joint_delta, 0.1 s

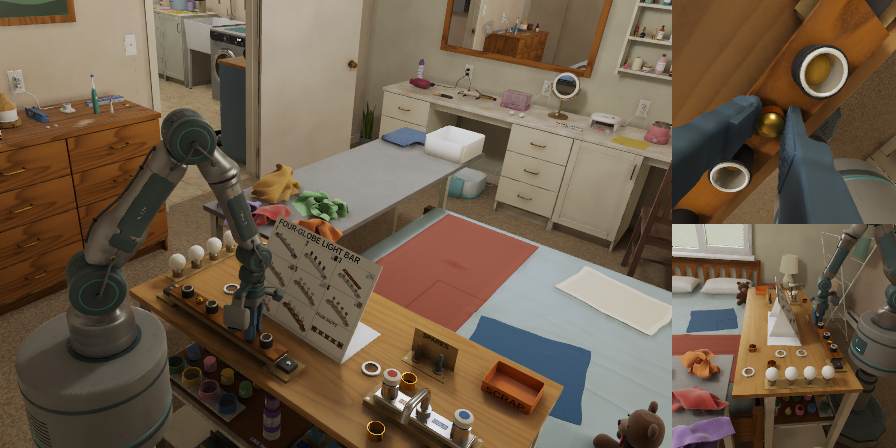R joints 25 29 133 -13 22 -127, 361 -176 859, -9 -5 -99, -91 -40 10, 22. Torso joints 187. Base. Camera -485 -1060 1863, 72 52 -46, 62 -78 7

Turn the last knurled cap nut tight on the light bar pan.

R509501495569514701490 B500500500
